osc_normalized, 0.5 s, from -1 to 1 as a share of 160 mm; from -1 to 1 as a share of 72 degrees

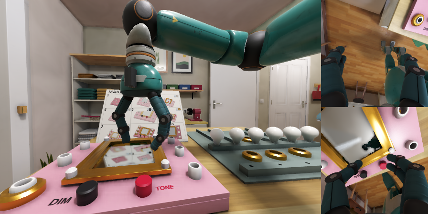R 408 -68 104, 0 1 -100, -62 -79 -1, 54, tips 0 -36 145, 12 35 146, -12 35 146. L 320 301 218, 0 0 -100, 0 -100 0, 126, tips 0 75 145, 12 -74 147, -12 -74 147. Base. Head -20 2. Camera 186 -31 175, 94 -34 -3, -34 -94 0

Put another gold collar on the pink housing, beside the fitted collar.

[-0.017, -0.724, 0.003, -0.003, 0.000, -0.007, 0.13, 0.000, 0.000, 0.000, 0.000, 0.000, 0.000, 0.000, 0.000, 0.000, 0.000, 0.000, 0.000, 0.000, 0.000, 0.000, -1.00, 0.000, 0.000, 0.000, 0.000, 0.000, 0.000, 0.000, 0.000, 0.000, 0.000, 0.000, 0.000, 0.000, 0.000]
